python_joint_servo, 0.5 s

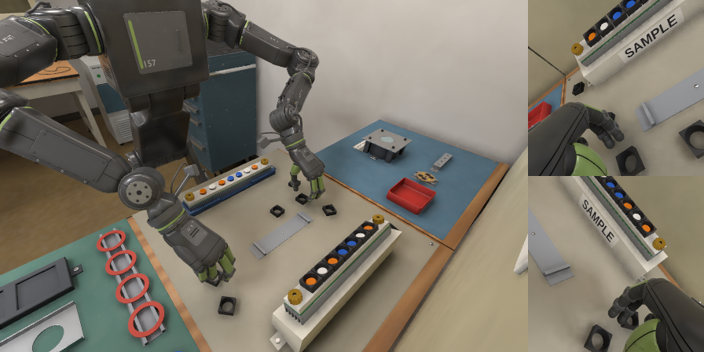R joints 89 36 -124 84 -119 24 -132, 576 -174 46, -1 1 -100, 91 41 -1, 40, tips 15 19 124, 23 75 125, 6 75 125, -10 41 66, -21 39 60. L joints 62 40 -88 98 29 -65 78, 530 165 34, 0 0 -100, -100 -9 0, 40, tips 15 -19 124, 24 -75 125, 6 -74 125, -10 -41 66, -22 -39 60. Torso joints 468. Base. Camera 870 -289 520, -60 52 -61, 65 76 1
right.servo_j([1.556, 0.632, -2.169, 1.459, -2.073, 0.418, -2.298])
right.gripper.move(0.040)
right.move_thumb(0.015, 0.019, 0.124)
right.move_index(0.023, 0.075, 0.125)
right.move_middle(0.006, 0.075, 0.125)
right.move_ring(-0.010, 0.041, 0.066)
right.move_little(-0.021, 0.039, 0.060)
left.servo_j([1.079, 0.700, -1.539, 1.711, 0.500, -1.134, 1.365])
left.gripper.move(0.040)
left.move_thumb(0.015, -0.019, 0.124)
left.move_index(0.024, -0.075, 0.125)
left.move_middle(0.006, -0.074, 0.125)
left.move_ring(-0.010, -0.041, 0.066)
left.move_little(-0.022, -0.039, 0.060)
torso.move(0.468)
base.move(0.000, 0.000, 0.000)

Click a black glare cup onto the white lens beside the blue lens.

right.gripper.move(0.041)
left.servo_j([1.046, 0.685, -1.543, 1.673, 0.464, -1.101, 1.376])
left.gripper.move(0.011)
left.move_thumb(0.015, -0.034, 0.124)
left.move_index(0.024, -0.058, 0.125)
left.move_middle(0.006, -0.057, 0.125)
left.move_little(-0.021, -0.039, 0.060)
